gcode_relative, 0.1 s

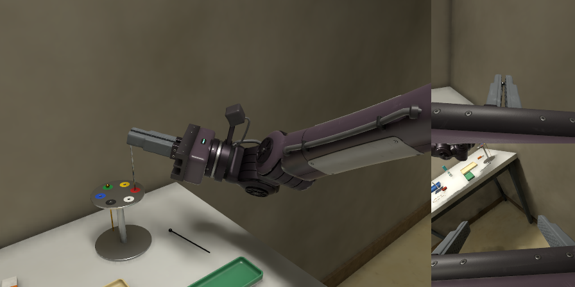R 417 -74 112, 22 89 -40, 88 -35 -32, 110. L 555 618 204, 63 74 23, 76 -65 2, 5. Camera 0 838 460, 75 -51 -42, -56 -83 0

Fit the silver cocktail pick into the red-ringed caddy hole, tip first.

T2 G91 G1 X-0.2 Y0.2 Z-1.1 A0.0 B0.0 C0.0 S0.0
